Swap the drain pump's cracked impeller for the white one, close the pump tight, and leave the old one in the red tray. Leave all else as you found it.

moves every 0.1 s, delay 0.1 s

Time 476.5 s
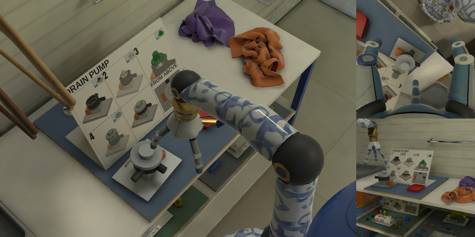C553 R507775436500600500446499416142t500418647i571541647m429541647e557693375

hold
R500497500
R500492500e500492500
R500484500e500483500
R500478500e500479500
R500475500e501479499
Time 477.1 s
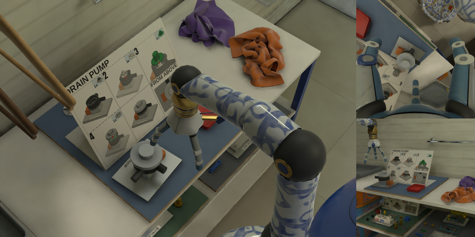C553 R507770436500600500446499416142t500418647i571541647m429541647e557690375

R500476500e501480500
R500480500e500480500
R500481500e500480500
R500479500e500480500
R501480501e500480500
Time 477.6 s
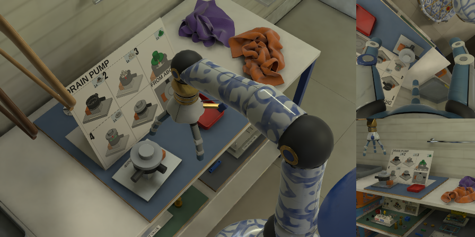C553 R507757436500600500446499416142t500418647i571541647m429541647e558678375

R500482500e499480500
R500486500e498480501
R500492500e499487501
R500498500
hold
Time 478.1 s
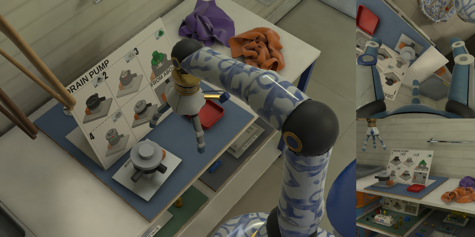C553 R507750436500600500446499416142t500418647i571541647m429541647e557668376

hold
hold
hold
B503500498
B510499494
B519498490
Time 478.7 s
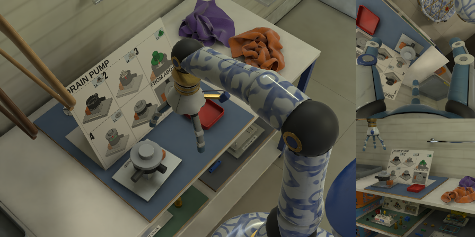C553 R507750437499600500446499416142t500418647i571541647m429541647e557668376

B527498486
B533497483
B537496480
B541496478
B543496478
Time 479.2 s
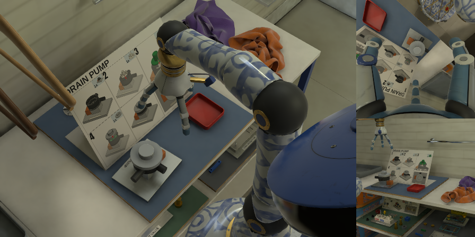C553 R498750452499600500440499420142t500418647i571541647m429541647e546668387

B542496478
B539496479
B535496481
B530497484
B523498488
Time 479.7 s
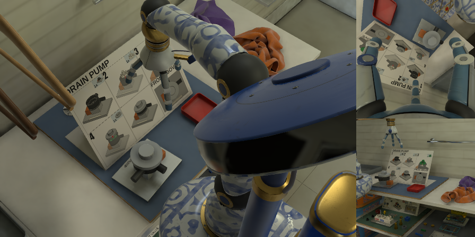C553 R489750472500600500434499425142t500418647i571541647m429541647e531668403

B514499492
B506500497
hold
hold
hold
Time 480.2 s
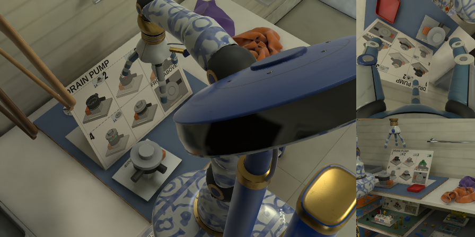C553 R487750477500600500433499426142t500418647i571541647m429541647e527668409

R499505496500511500500t500503500i498499500m502499500
R498511490500523500500t500508500i493496500m507496500
R496516485500533500500t500512500i490494500m510494500
R496520482500542500500t500511500i491495500m509495500
R496522482500547500500t500508500i491495500m509495500
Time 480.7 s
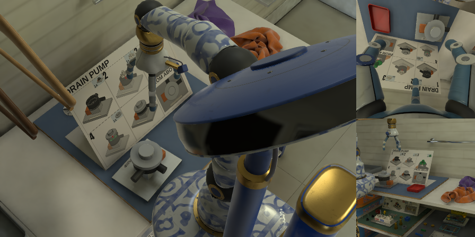C553 R486756472500600500409500458128t500428647i563536647m438536647e528668407

R496522482500550501500t500506500i491495500m509495500
R496522482500551501500t500505500i491495500m509495500
R496521483500551500500t500505500i491495500m509495500
R496520485500551500500t500506500i491495500m509494500
R497519486500551500500t500507500i491494500m509494500
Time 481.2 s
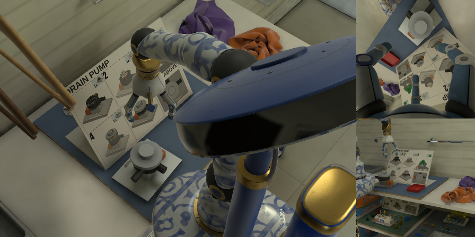C553 R483768462500600500414500551102t500438647i550529647m450529647e528668406

R497518487500550501500t500508500i491494500m510494500
R497517488500550501500t500508500i490494500m510494500
R498516489500551500500t500508500i490495500m509495500
R498516489500551500500t500508500i495498500m505498500
R498515491500551501500t500509500i496498500m504498500
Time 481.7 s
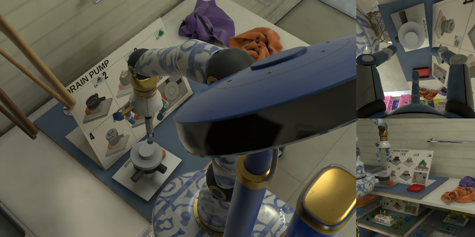C553 R481778455501600500494500600074t500449647i536521647m464521647e526668406

R498514492500551501500i499499500m501499500
R498512493500550501500t500505499i490494498m510494498
R499511493500550500500i499499500m501499500
R499510495500551500500t500503499i497498499m503499499
R499510496501551500500t500503500i504502500m496502500
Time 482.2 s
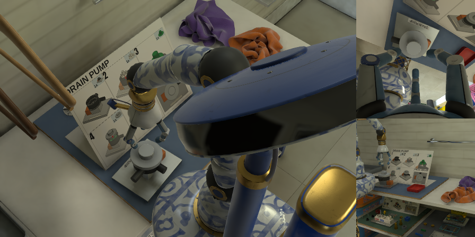C553 R480786451500600500579500561059t500458646i531518646m469517646e523669408

R500508496501551500500
R500507497500550501500
R499505498500548501500
R499503499500544500500
R500502499500536500500
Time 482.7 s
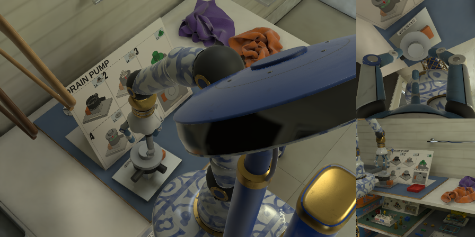C553 R480790450500600500596500471062t500461646i534519646m466519646e520669409

R500501500500526500500
R500501500500513500500
R500500500500504500500
hold
hold
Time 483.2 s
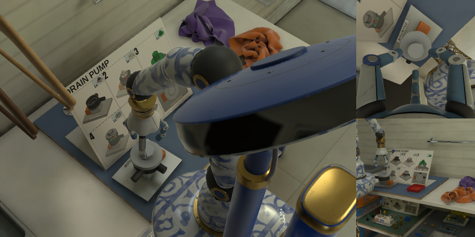C553 R480790450500600500581500441062t500461646i534519646m466519646e520669409

R500510500
R501520501t500503499i495498499m505498499
R500521502t500501500i499500500m501500500
R500518501501500500500t500504499i495497499m505497499
R500516500t500501501i500499501m501500501
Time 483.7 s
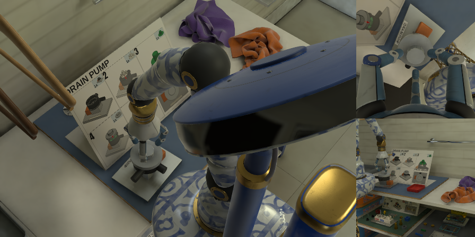C553 R480798450500600500581499442058t500462646i532519646m468518646e514671413

R500513500t500506501i495497501m505497501
R500508500t500510501i491495501m509495501
Rt500512500i490494500m510494500
Rt500507498i490495497m509494497
Rt500515494i481489491m519489491
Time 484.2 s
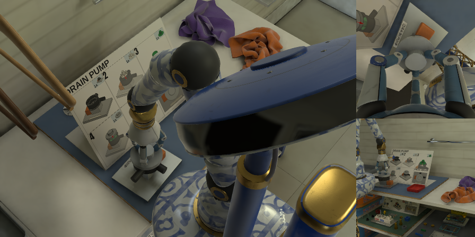C553 R480803450500600500581500442042t500471647i526515647m475515647e510672416

Rt500523489i471484483m528483483
Rt500523489i472484483m528484483
hold
hold
R500498500
Rm527483484
hold
R500497500
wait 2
R500498500500477500500
R500497500500454500500
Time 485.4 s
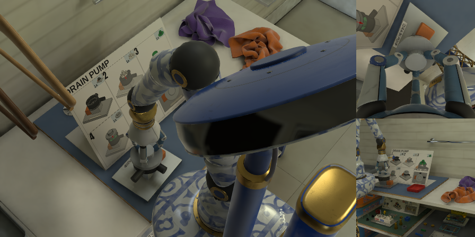C553 R480803450500600500581500442039t500472646i524514646m477514646e510673416

R500497500500446500500
R500497499500445500500i479478485m532491484
R500497499500445500500
R500497499499445500500i478478485
R500497500499445500500
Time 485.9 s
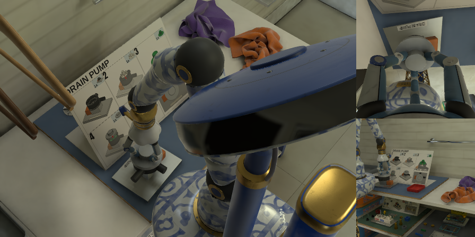C553 R480803450500600501594500534039t500473646i522516646m475512646e512672418

R500497500500446500500
R500497500500446500500
R500498500500446500500t500521491i475479484m530488484
R500498500500446500500
R500497500500446500500
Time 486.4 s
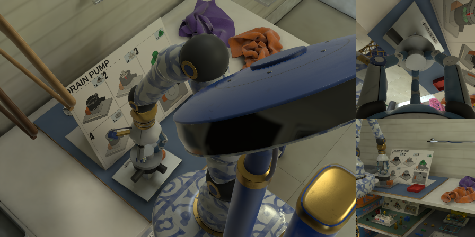C553 R480803450500600500518500598039t500473646i524515646m476513646e515672421

R499498500499446500500
R499498500499446499500
R499498500500446500500
R500498499500446500500
R500498499500446500500
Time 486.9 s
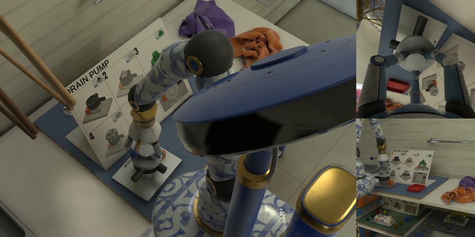C553 R480803450500600500424500565039t500472646i524514646m477513646e517673423

R500498499500445500500
R500498499500445500500e509501507
R500498499500446499500i474480483m529489484
R500498499500446499500
R500498499500446500500
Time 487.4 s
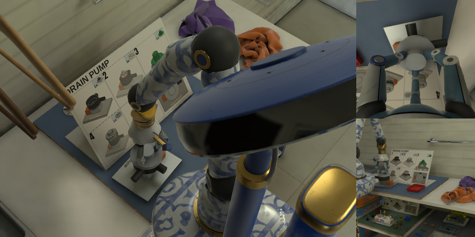C553 R480802450500600500406500466039t500472646i524514646m477513646e521673427

R501498499500446500500
R501498499500447500500
R501498499500446500500
R501498500500446500500e513503512
R501498500500446500500
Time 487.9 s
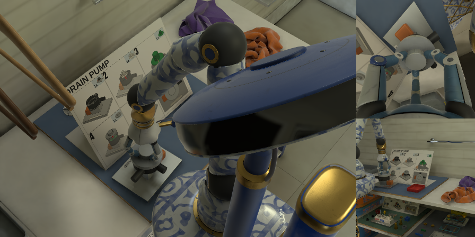C553 R480802450500600500481500402039t500472646i525514646m477513646e525674431

R501498500500446500500
R501498500500446500500
R501498500500446500500t500516493i479485488m522491489
R500498500500446500500t500506498i492494497m508497497
R500498500500450500500t500499500i500500501m499500500e522516526
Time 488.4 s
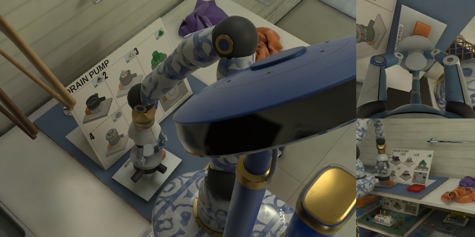C553 R480802450500600500575500434039t500473646i525514646m477514646e532678440

R500498501500469500500t500499500i501500500m499501500
Rt500498500i501500500m499501500
Rt500498499i502501499m500501499
Rt500494500i505503500m495503500
Rt500493501i506504500m492505500
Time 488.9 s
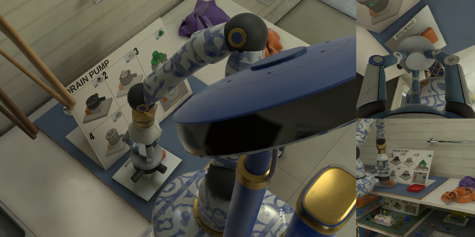C553 R480802450500600501597500477044t500470646i527515647m474515647e538682447

Rt500494501m493504500
R500501499m496502500
Rt500498500
hold
hold
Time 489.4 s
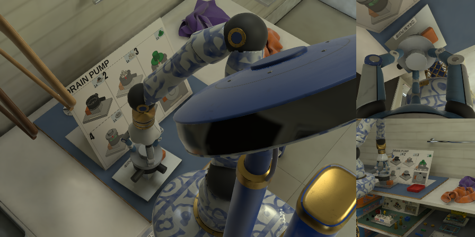C553 R480802450500600501597500477059t500462647i533519647m467519647e538682447

R501499500500523500500t500495500i504503500m496502500
R500499500500546500500
R499498500500553500500m496502500
R500498501500554500500i502501500
R501498500500554500500
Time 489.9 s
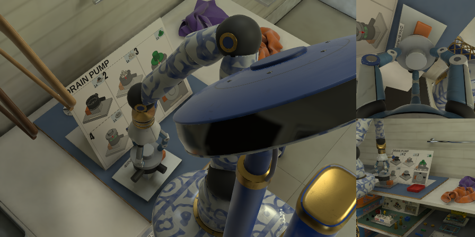C553 R480801450500600500562500422068t500458647i536521647m464521646e534678441

R500499500500554500500
R500500500500554500500
R500500500500553500500
R500499500500553500500
R500499500500554500500
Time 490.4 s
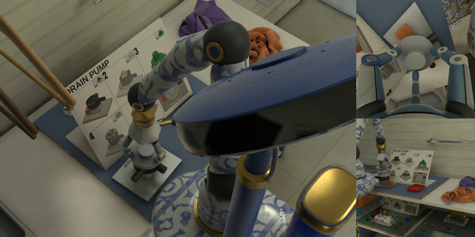C553 R480801450500600500464500407069t500457647i537521647m463521646e527674432

R500500500500554500500
R500500500500554500500
R500499500500554500500
R500499500500554500500
R500500500500553500500
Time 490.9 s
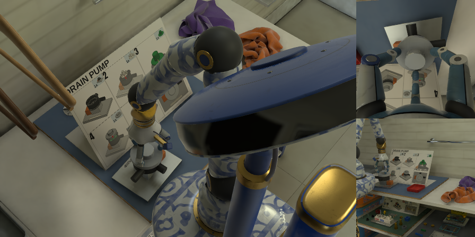C553 R480801450500600500401500484069t500457647i537521647m463521646e522673426

R500500500500554500500
R500500500500554500500
R500500500500554500500
R500500500500554500500
R501500500500554500500
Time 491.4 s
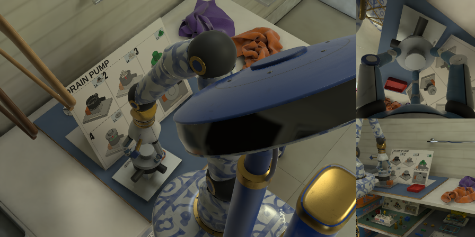C553 R480801450500600500437500577069t500457647i537521647m463521646e518672423

R501499500500553500500
R500499500500553500500
R500500500500554500500e498500498
R500500500500554500500
R500500500501554500500
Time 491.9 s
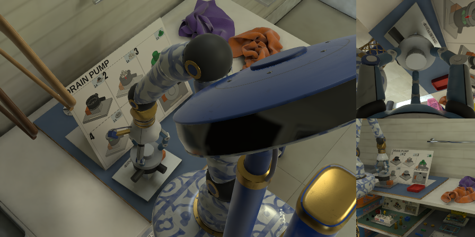C553 R480801450500600500535501594069t500457647i537521647m463521646e516672420

R500500500501554500500t500503500i498498500m502499500
R500499500500554500500i497498500m503498500
R500499500500554500500t500511498i487492497m513492497
R500501500501554500500t500503500i497499500m503498500
R500502500501554500500t500508498i491495498m509495498
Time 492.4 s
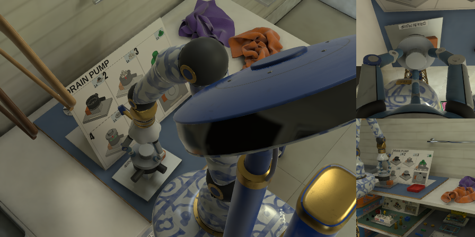C553 R480801450500600500598500517055t500464646i530517646m470517645e514672418

R500501500500554500500t500500501i500500501m499501501
R500501500500550500500t500506501i495497501m505498501
R500501500500530500500t500509501i493496501m507496501
R500500500500510500500t500505499i493496499m507496499
Rt500514495i481489492m518489493
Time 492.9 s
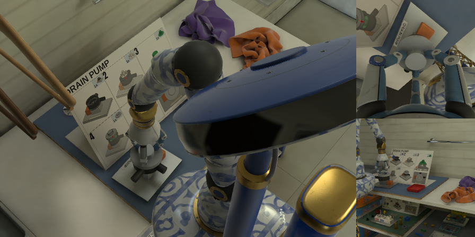C553 R480802450500600500581500442042t500471647i525514647m475514646e511672416

Rt500521490i472484484m526485485
R500500500500496500500t500523490i471484483m527484484
R500499500500477500500t500522490
R500499500500456500500i473484484m526486485
R500499500500447500500
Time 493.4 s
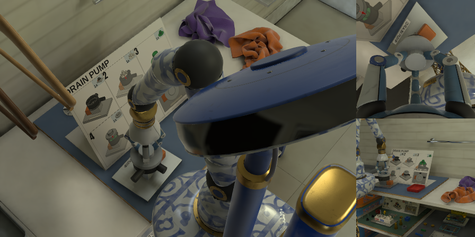C553 R480802450500600500593500463038t500472646i523514646m477513646e511672416

R500499500500446500500
R500499500500446500500e508499506
R500499500500445500500
R500499500500445500500
R500499500499446500500
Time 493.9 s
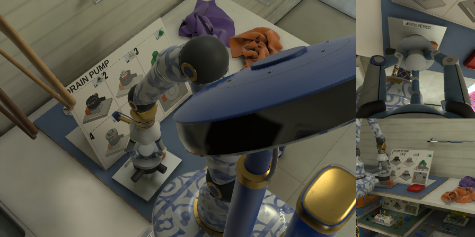C553 R480802450500600501579500562038t500473646i523514646m477513646e514672419

R500499500499446500500
R500499500500446500500
R500499499500446500500
R500499499499446500500
R500499500499446500500t500520491i473482484m527486485
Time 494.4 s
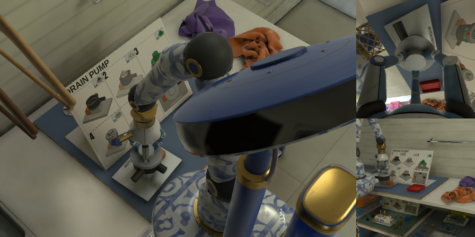C553 R480802450500600500486500599038t500473645i523514646m477513646e517672421

R500499500500446500500
R500499499500446500500
R500499499500446499500
R500499499500445499500e507501509
R500499499499446500500
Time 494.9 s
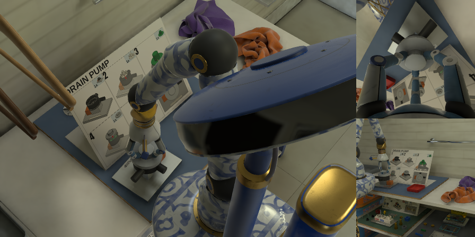C553 R480802450500600500408500538038t500473646i523514646m477513646e519672424

R500499500499446500500
R500499499500446500500
R500499499500446500500
R500499500500446499500
R500499500500446499500
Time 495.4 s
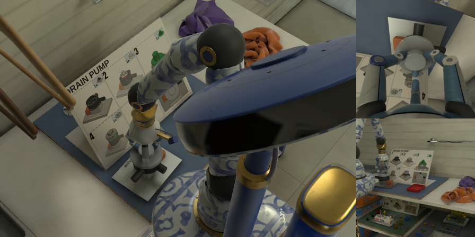C553 R480802450500600500421500439038t500472646i523513646m477513646e523673429

R500499499500446500500
R500499500500446500500
R500499500500446500500e514506514
R500499500500446500500
R500499500500446500500
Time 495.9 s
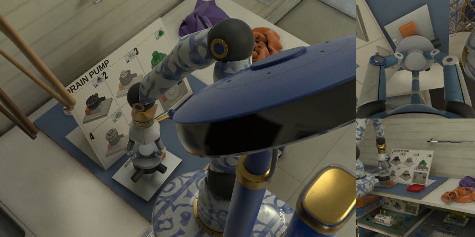C553 R480801450500600500512500401038t500472646i523513646m477513646e529676435

R500499500500446500500
R500499500500446500500t500516494i479486489m521489490
R500500499500446500500t500505498i493495497m507496497
R499500500500450500500t500499500i501500500m499500500
R499500500500469501500t500499500i501501500m499501500
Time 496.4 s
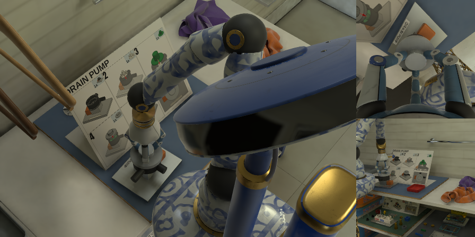C553 R480801450501600500592500460039t500472646i525513646m477514646e537681444

Rt500498500m499501500
R500500500500499500500t500498500i501500500m499501500
Rt500494500i505502500m495503500
R500500500t500493500i508504499m492504500
Ri507503500
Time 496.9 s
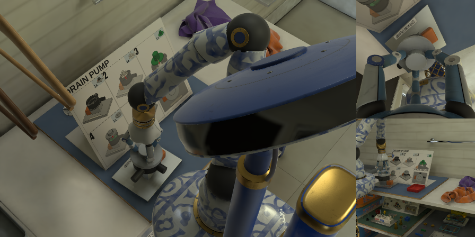C553 R480801450500600501597500477048t500467646i528516647m473516646e540683447

R500500500500502500500t500498500i502501500m497501500
R500499500500518500500t500495501i504502501m495503501
R500498500500538500500t500494501i505503501m495503501
R500498500500549500500i505503500
R500498500500551500500
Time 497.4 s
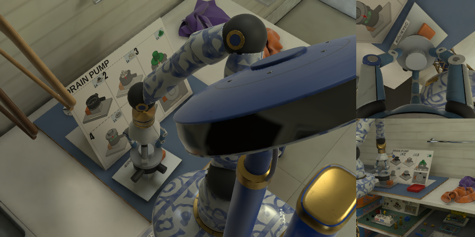C553 R480801450500600501581500442066t500459647i536520647m465520647e537681444

R500498500500551500500
R500499500500551500500
R500500500500551500500
R500500500500551500500
R500499500500551500500
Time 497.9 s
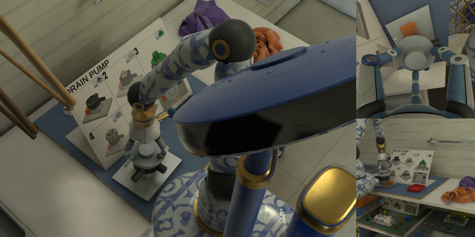C553 R480801450500600500495500400069t500457647i538522647m463521647e529675434

R500499500500551500500
R500500500500551500500
R501500500500551500500
R500500500500551500500
R500500500500551500500
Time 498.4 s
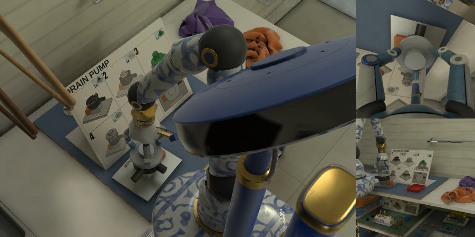C553 R480800450500600500414500449069t500457647i538522647m463521647e524673428

R500500500500551500500
R500499500500551500500
R500499500500551500500
R500500500500551500500
R501500500500551500500
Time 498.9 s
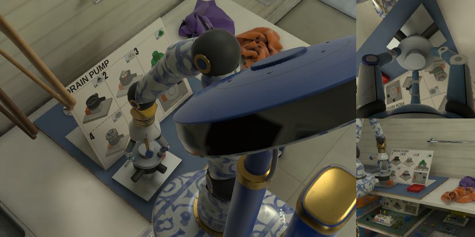C553 R480800450500600500410500544069t500457647i538522647m463521647e520672424

R501500500500551500500
R500500500500551500500
R500500500500551500500
R500499500501551500500
R500499500501551500500
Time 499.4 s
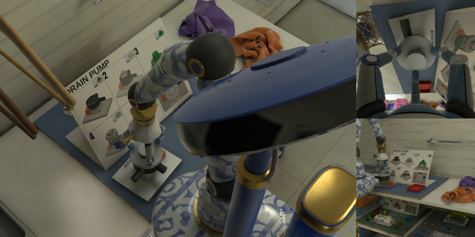C553 R480801450500600499487501599069t500457647i538522647m463521647e518672421

R500500500500552501500e499500499
R500500500500551501500t500502500i499499500m502499500
R500500500500551500500t500505500i496498500m504498500
R500500500500551500500
R500500500500551500500t500502499m503498499
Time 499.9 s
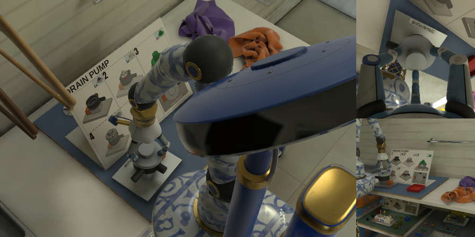C553 R480800450500600500576500565065t500460647i536521647m465520647e516672419

R500501500500552500500t500507498i491495498m510494497
R500502500500551500500t500504500i497498500m504498500
R500501500500549500500t500509500i493496500m507496500
R500500500501534500500t500510501i492495501m508496501
R500500500t500510500i490494500
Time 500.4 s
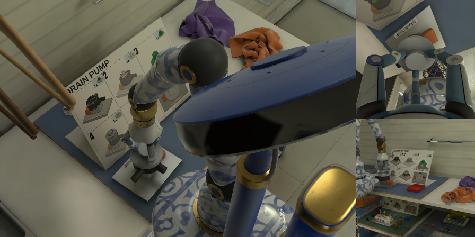C553 R480801450499600500597500477048t500469646i529517646m473516646e514672417

R500500500500502500500t500507498i490494497m510494497
Rt500515493i482489490m519488490
R500501500500498499500t500518491i477487487m523486486
R500500500500481499500t500515493i482490491m519489490
R500499500500459500500t500517493i480489490m521487489
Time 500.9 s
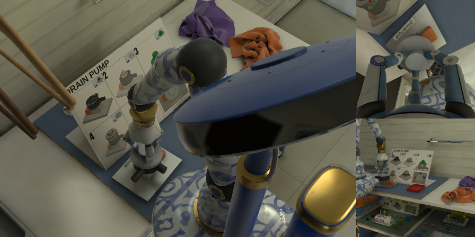C553 R480801450500600500597500476038t500473646i524514646m477513646e513672417

R500499500500448500500t500519492i477486488m524486487
R500499500500446500500t500521490i475485485m527484484
R500499500500446500500
R500499500500446500500
R500499500499446500500
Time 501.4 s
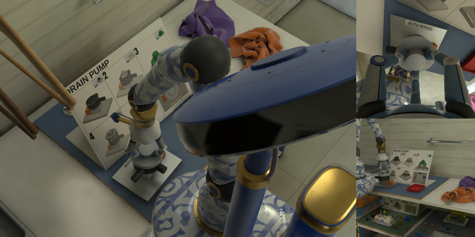C553 R480801450500600501573500568038t500473645i523514646m477513646e515672419

R500499500499447500500e507500507
R500499500500446500500
R500499500500446500500
R500499500500446500500
R500499500500446500500
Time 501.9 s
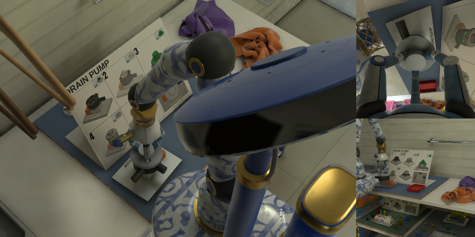C553 R480801450500600500479500598038t500473645i523514645m476513646e518672422

R500499500500446500500
R500499500500446500500i476484486
R500499500500446500500
R500499499499446499500e507501509
R500499499500446499500
